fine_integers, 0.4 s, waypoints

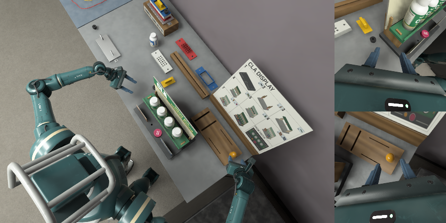R 497 -471 960, 52 18 -84, 33 -94 0, 54. L 501 227 961, 25 -71 -66, -94 -34 1, 56. Base. Camera 259 -211 2005, 22 17 -96, 59 -81 -1
49661,-47095,96015,-28793,-4885,-8565,5416,50126,22686,96054,20386,-14296,9135,5594,0,0,0

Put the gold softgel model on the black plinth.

53038,-45816,90686,-28790,-4896,-8569,5416,50132,22683,96053,20400,-14297,9141,5594,9,1,-1
